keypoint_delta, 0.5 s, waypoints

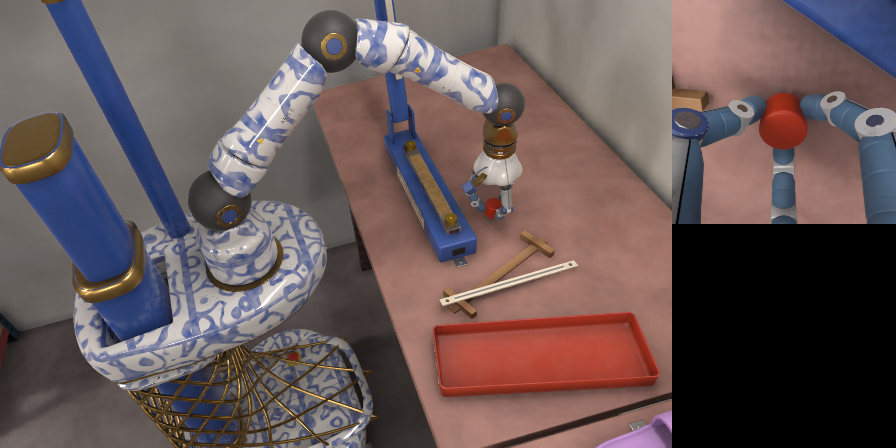R 210 839 834, -1 100 0, -22 0 97, 29, tips 0 -24 147, 21 10 146, -18 10 146. Camera 1662, -10 71 70, 99 15 0

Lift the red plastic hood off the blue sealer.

R499528500498500516505500486t500510496i489492495m509495496
